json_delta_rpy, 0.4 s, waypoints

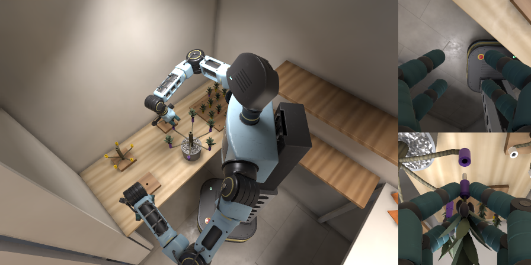R 384 -230 249, -29 -31 -91, 74 -67 0, 5, tips 19 -10 130, 19 11 130, -19 6 128, -19 -6 128. L 430 245 194, 0 0 -100, 0 -100 0, 39, tips 19 27 131, 19 -28 131, -19 -28 131, -19 28 131. Base. Camera 180 474 1201, 5 -55 -83, -99 -11 1

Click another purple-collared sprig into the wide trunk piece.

{"right": {"position": {"x": 0.7, "y": -0.2, "z": -25.2}, "grip": 0.00, "thumb": {"thumb_x": 0.0, "thumb_y": 7.0, "thumb_z": -3.0}, "index": {"index_x": -1.0, "index_y": -13.0, "index_z": -6.0}, "middle": {"middle_x": 0.0, "middle_y": -6.5, "middle_z": -3.0}, "ring": {"ring_x": 0.0, "ring_y": 6.5, "ring_z": -3.0}}, "left": {"position": {"x": 0.2, "y": 0.1, "z": -0.1}, "rotation": {"roll": 0.0, "pitch": -0.1, "yaw": 0.0}, "thumb": {"thumb_x": 0.0, "thumb_y": 0.4, "thumb_z": 0.1}, "index": {"index_x": 0.0, "index_y": -0.2, "index_z": 0.7}, "middle": {"middle_x": 0.0, "middle_y": -0.2, "middle_z": 0.7}, "ring": {"ring_x": 0.0, "ring_y": 0.0, "ring_z": 0.2}}, "base": {"forward": 0.4, "left": -0.3, "turn_left": 0.0}}
